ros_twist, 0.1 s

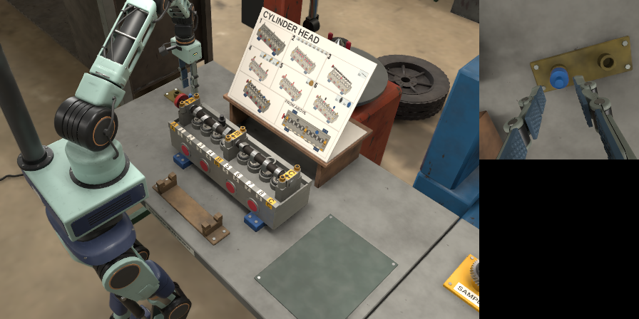R 526 302 106, 0 0 -100, -3 100 0, 42. Base. Camera -248 -859 1120, 46 53 -71, 75 -66 0

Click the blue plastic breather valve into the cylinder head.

twist: {linear: {x: 0.005, y: 0.005, z: -0.028}, angular: {x: 0.00, y: 0.00, z: 0.00}}
gripper: {position: 0.042}
cmd_vel: {linear: {x: 0.000, y: 0.000}, angular: {z: 0.00}}
